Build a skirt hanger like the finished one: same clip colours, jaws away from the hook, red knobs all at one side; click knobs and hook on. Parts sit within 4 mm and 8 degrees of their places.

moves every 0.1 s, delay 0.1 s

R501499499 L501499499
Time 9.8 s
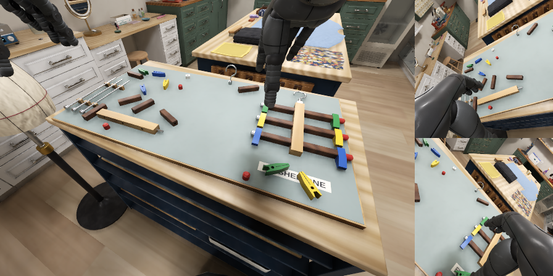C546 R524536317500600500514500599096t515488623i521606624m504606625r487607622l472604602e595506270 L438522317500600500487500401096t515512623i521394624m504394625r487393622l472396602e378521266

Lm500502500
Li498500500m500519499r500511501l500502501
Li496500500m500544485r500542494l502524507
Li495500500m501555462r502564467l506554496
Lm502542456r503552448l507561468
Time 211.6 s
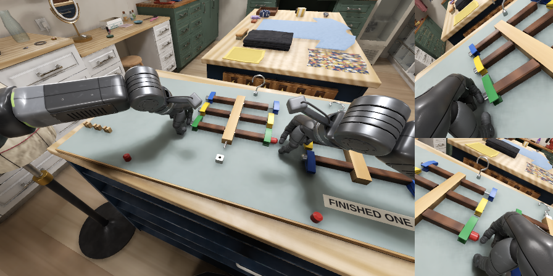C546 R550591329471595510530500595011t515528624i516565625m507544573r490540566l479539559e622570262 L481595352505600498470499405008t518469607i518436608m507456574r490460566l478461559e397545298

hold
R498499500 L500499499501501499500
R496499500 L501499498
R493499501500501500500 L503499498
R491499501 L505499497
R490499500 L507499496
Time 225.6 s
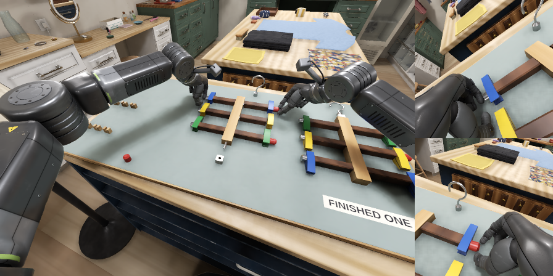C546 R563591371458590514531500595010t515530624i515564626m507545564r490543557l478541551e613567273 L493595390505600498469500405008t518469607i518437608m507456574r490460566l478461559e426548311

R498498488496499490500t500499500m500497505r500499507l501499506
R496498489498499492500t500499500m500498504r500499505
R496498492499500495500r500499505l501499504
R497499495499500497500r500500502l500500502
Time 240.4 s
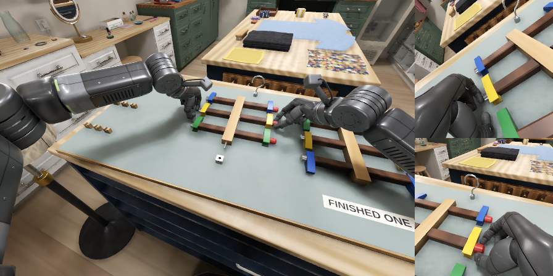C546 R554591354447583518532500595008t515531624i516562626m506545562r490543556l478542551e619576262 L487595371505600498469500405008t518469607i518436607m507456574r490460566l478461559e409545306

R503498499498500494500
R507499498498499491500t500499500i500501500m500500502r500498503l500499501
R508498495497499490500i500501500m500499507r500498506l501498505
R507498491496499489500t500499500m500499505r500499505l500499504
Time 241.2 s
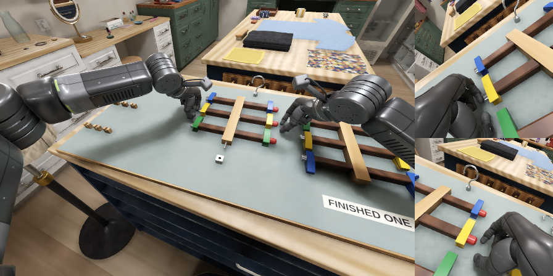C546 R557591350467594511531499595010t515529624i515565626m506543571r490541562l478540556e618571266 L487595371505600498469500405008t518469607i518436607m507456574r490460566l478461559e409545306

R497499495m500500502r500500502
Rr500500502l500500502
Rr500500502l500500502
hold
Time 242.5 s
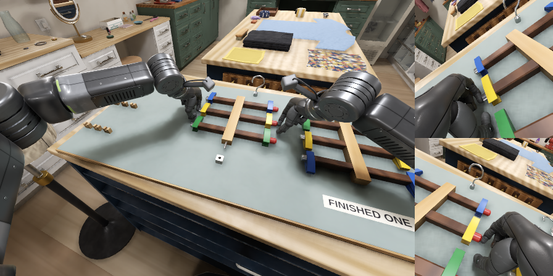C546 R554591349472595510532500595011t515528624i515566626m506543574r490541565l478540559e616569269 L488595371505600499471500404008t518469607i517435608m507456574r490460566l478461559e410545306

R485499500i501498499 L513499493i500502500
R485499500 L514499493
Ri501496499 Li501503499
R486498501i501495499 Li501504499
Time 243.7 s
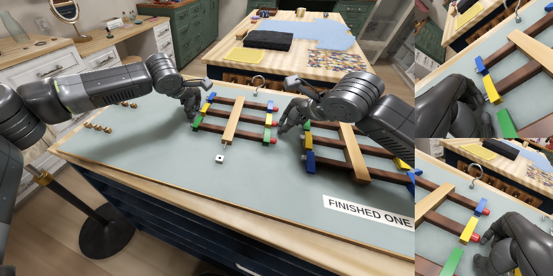C546 R556591348471595510531500595009t515528624i516561624m506543574r490541565l478540559e617570268 L487595371505600499470501405007t518469607i518439607m507456574r490460566l478461559e409546306

Ri499504501 Li500498501
hold
R500499499
R500495498t500494500i500507500 L500495499t499506501i499494500
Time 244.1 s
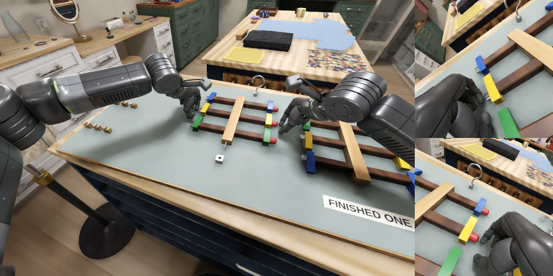C546 R556591348471595510531500595010t515528624i515564625m506543574r490541565l478540559e617569267 L486595371505600499470501405007t518469607i518437608m507456574r490460566l478461559e409546305

R500486498i500507500 L500488499t498511500i498489500
R500480499500497499500 L499479499t499511501
R499480498499492498500 L496472498t499507500i499494500e500486498
R499483496499483497500 L491470496t500502499
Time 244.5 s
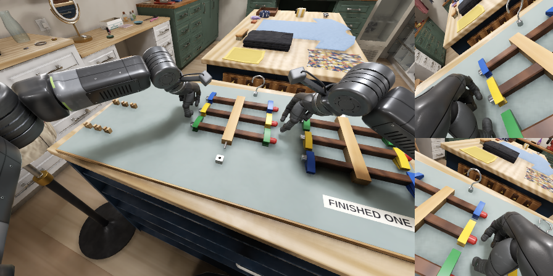C546 R556586348471595509528500596019t515523624i515571625m506543574r490541565l478540559e617568268 L486591371505600499470501405023t516480608i516427608m507456574r490460566l478461559e409545305

R499485492499474495500 L484476492
R500487489500468494500 L481484491t500500499
R499489487501466493500 L482489492
R499491486501465493500 L488492495
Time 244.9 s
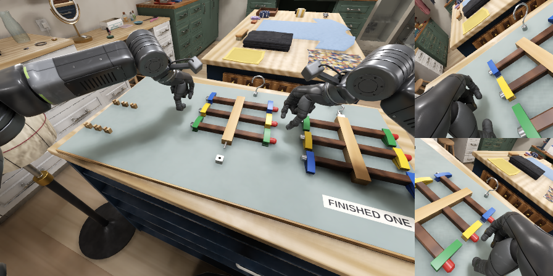C546 R556581345476597499494500600020t515523624i515571625m506543574r490541565l478540559e618565268 L481582369505600499470501405024t516480606i516426608m507456574r490460566l478461559e405541303

R498493486502465493500e502495499
R498494485503465494500 L499499498
R499495485503465494500
R499496484504465495500
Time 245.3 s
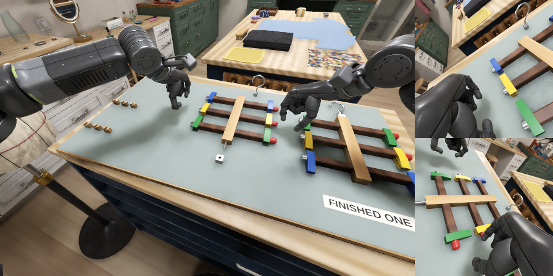C546 R556579339488599493450500586020t515523624i515571625m506543574r490541565l478540559e619563267 L478581368505600499470500405024t516481606i516426608m507456574r490460566l478461559e402540301

R498498485505465495500
R498501485505466496500
R499502486505467496500
R500504488505471497500
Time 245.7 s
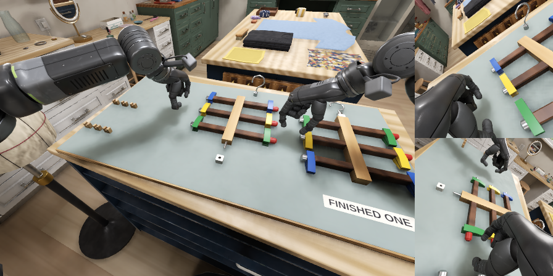C546 R556579334497600495416500555020t515523624i515571625m506543574r490541565l478540559e618564268 L478581368505600499470501405024t516481606i516426608m507456574r490460566l478461559e402540301

R500506492504477498500
R499505495503485499500
R499503497
hold
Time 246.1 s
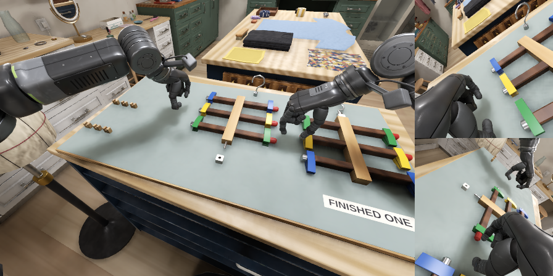C546 R556581331500600500404500529020t515523624i515571625m506543574r490541565l478540559e617566269 L478581368505600499470500405024t516481606i516426608m507456574r490460566l478461559e402540301

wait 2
Lt500501501i500499502
Lt501505508i499492510
Lt501515516i498481516
Lt500525515i499475513
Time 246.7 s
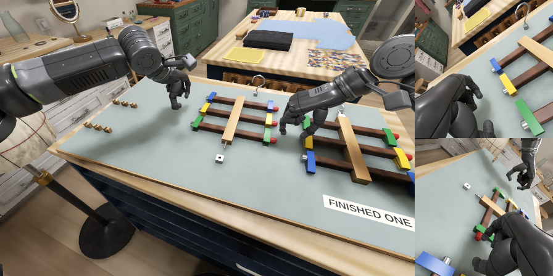C546 R556581331500600500404500529020t515523624i515571625m506543574r490541565l478540559e617566269 L478581368505600499470500405030t517484611i515420615m507456574r490460566l478461559e402540301

Lt499525509i500481506
Li501488500
Lt499507499
Lt499503499
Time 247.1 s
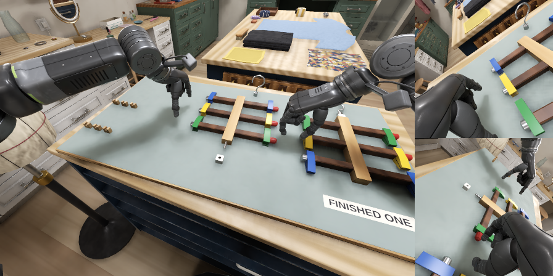C546 R556581331500600500404500529020t515523624i515571625m506543574r490541565l478540559e617566269 L478581368505600499470500405069t516510624i515395624m507456574r490460566l478461559e402540301

hold
hold
L502493493499500497500t500489501i500505501
L505488485498500494500t500484502i500510502
L511486471496500489500t500484501i500511501
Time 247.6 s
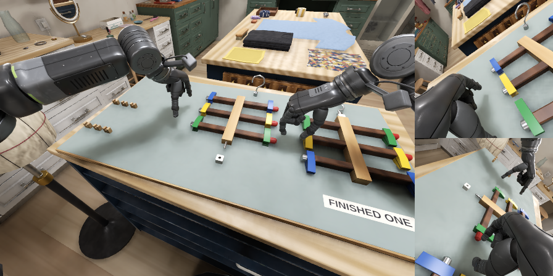C546 R556581331500600500404500529020t515523624i515571625m506543574r490541565l478540559e617566269 L479581367506600498470500405069t516510623i515396624m507456574r490460566l478461559e402540301

L516489457495501485500t500487500i500513500e483503489
L521494446494501482500t500488500i500512500e479505486
L524497439493501481500t500487500i500512500e478507485
L525502438493500481500t500494500i500513500
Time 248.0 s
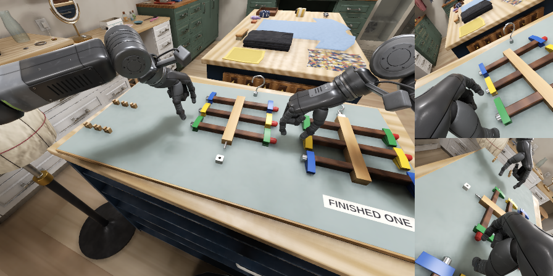C546 R556581331500600500404500529020t515523624i515571625m506543574r490541565l478540559e617566269 L485577353524597493469501405042t516491624i515412625m507456574r490460566l478461559e396541296

L524505441493500481500t500497500i500510500
L520508450494500483500t500498500i500505500
L517510459495501486500i500502500
L512512471496501489500t500497500
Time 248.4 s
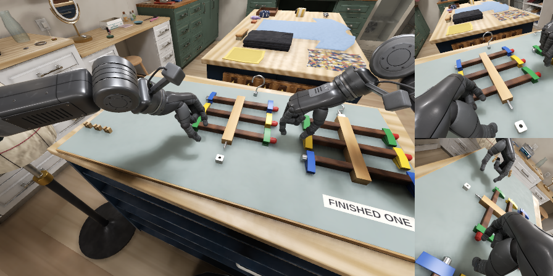C546 R556581331500600500404500529020t515523624i515571625m506543574r490541565l478540559e617566269 L495578330547587485469500405028t516484624i515425625m507456574r490460566l478461559e389546292

L507512480497501492500t500493499i501509499m500500499r500500499l500499499
L503508490498500495500t500499500i500501500m500500501r499500500l501500500
Lr499500500
Lm500500501r500500501
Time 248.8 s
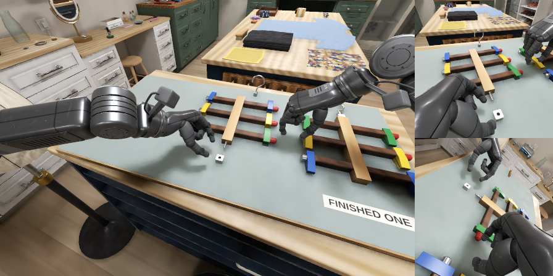C546 R556581332500600500404500529020t515523624i515571625m506543574r490541565l478540559e617566269 L499582322557580481469500405020t516479624i516430625m507456574r490460566l478461559e386551290

hold
hold
hold
L505506498t500496500i500502500
L510514496501500499500t500494500i500505500e506504506
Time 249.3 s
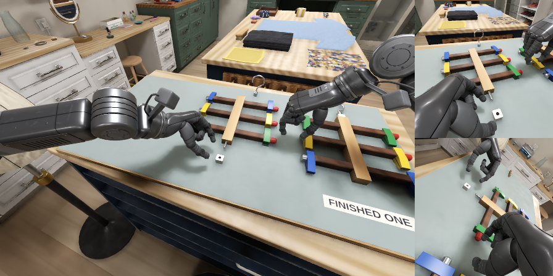C546 R556581331500600500404500529020t515523624i515571625m506543574r490541565l478540559e617566269 L499582322557580481469500405025t515481624i515426625m507456575r490460566l479461560e386551290

L513519495
L512517495t500495500i500505500
L510514495t500496500i500505500
L507509496t500496500i500505500
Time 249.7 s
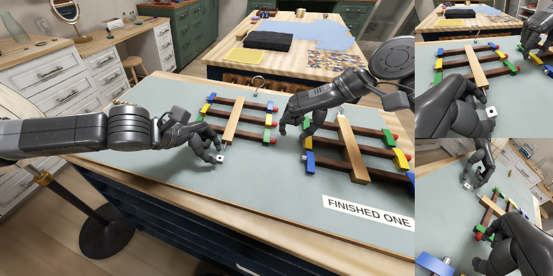C546 R556582332500600500404500529020t515523624i515571625m506543574r490541565l478540559e617566269 L504590321557580482469501405015t516474624i516432625m507457575r490460566l479461560e389554293

L504504498t500496500i500505500
Lt499495500i500505500
Li500505500
L499499499t499500500i500502500
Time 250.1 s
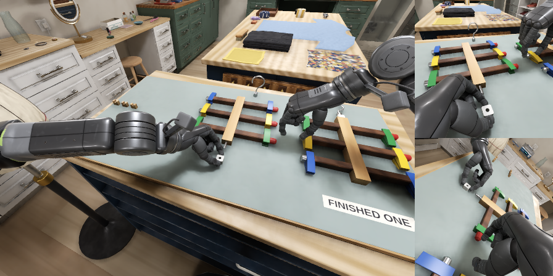C546 R556581332500600500404500529020t515523624i515571625m506543574r490541565l478540559e617566269 L505592320557580482469501405008t515470625i516437626m507456575r490460566l479461560e391555295

Lt501494498i501507498m500500499r500500499
Lt501487496i502513496m500500497r500500497l500500498
Lt502482494i503516494l501500497
L500494499m500500497r500500497
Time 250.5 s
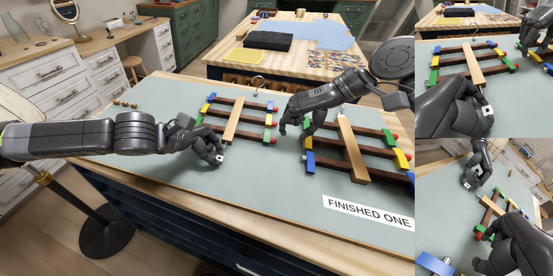C546 R556581332500600500404500529020t515523624i515571625m506543574r490541565l478540559e617566269 L505592320557580482469501405006t515469624i516439626m507456573r490460565l479461558e391555294

L500486499t502483495i503517494m500500497r500500497l501499497
L500480499501502502500i502517494m500500497r500500497
L501481499502506506500m500500497r500500497l500500498
L503486500505513512500m500500497r500500497l500500498
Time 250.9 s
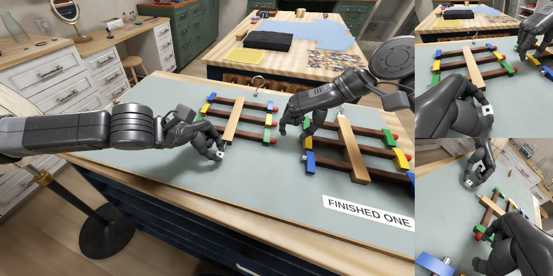C546 R556581332500600500404500529020t515523624i515571625m506543574r490541565l478540559e617566269 L505587320556581481467501406006t515468624i516439625m507456569r490460561l479460555e391553295

L505490501508519518500
L506493501511524521500m500500497r500499497l500499498
L506494500514525522500
L505496500516526521500m500500497l500499498e524478512
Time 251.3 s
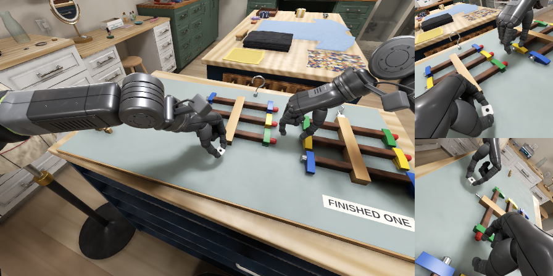C546 R556582332500600500404500529020t515523624i515571625m506543574r490541565l478540559e617566269 L506584321530593480444500417006t515468624i516439625m507456566r490460558l479460553e397545299

L505497499518526519500e523481510
L504499498520526517500m500499498r499499499l500499499e518484507
L504500498522526515500e516486505
L503501497523526514500e513490504
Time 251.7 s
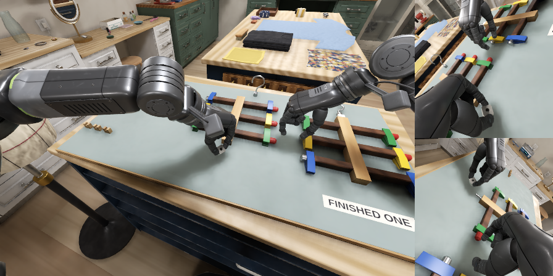C546 R556581331500600500404500529020t515523624i515571625m506543574r490541565l478540559e617566269 L507583321502600499419501441006t515468624i516439625m507456563r490459557l478459551e406538303

L503502497523526512500r500498499l500499500
L502502497524525510500
L501504497525525507500
L500504497526526505500
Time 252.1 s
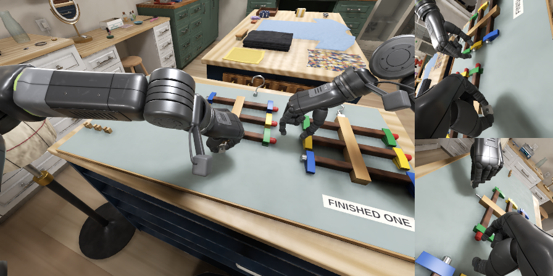C546 R556581332500600500404500529020t515523624i515571625m506543574r490541565l478540559e617566269 L508584322491594532404500472006t515468624i516439625m507455563r490457556l478458551e410535304

L499506497525526503500e487506495
L499507498525526501500
L498508498525525498500
L498509498523523497500
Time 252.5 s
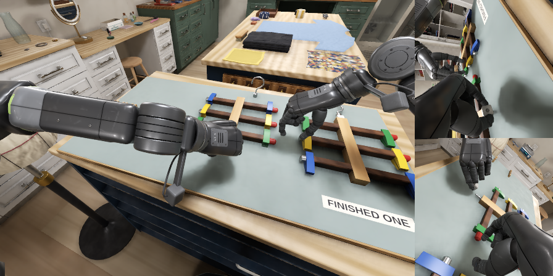C546 R556582332500600500404500529020t515523624i515571625m506543574r490541565l478540559e617567269 L508587323505578562400500507006t515468624i516439625m507455563r490457556l478458551e406537303

L498508499519519496500
L498509499513513497500
L498512499507507498500
L499511498503503499500
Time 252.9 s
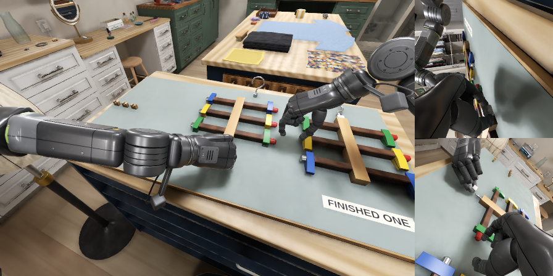C546 R556582332500600500404500529020t515523624i515571625m506543574r490541565l478540559e617567269 L509590323524561576405500530006t515468624i516439625m507455563r490457556l478458551e398546299

L500506499
hold
hold
hold
L500499501499500500500
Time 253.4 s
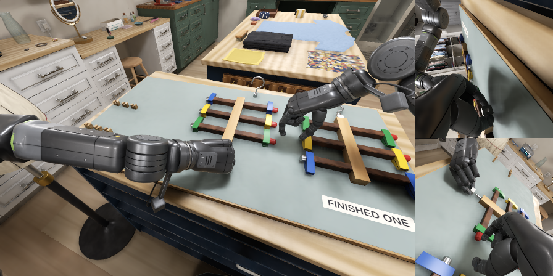C546 R556582332500600500404500529020t515523624i515571625m506543574r490541565l478540559e617567269 L509592323525560576405500531006t515468624i516439625m507455563r490457556l478458551e397549299

L500500503498500500500
L501500504
L501499503
L501499504
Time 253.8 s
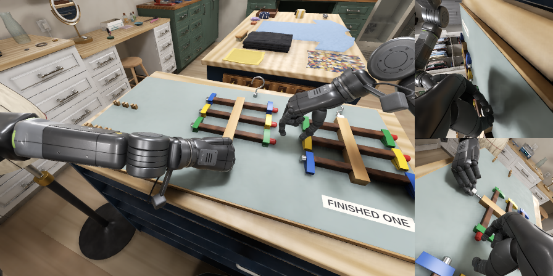C546 R556582332500600500404500529020t515523624i515571625m506543574r490541565l478540559e617567269 L509593324525561575405501531006t515468624i516439625m507455563r490457556l478458551e397549299

L501499505t503483495
L502500508
L503499509
L503499509
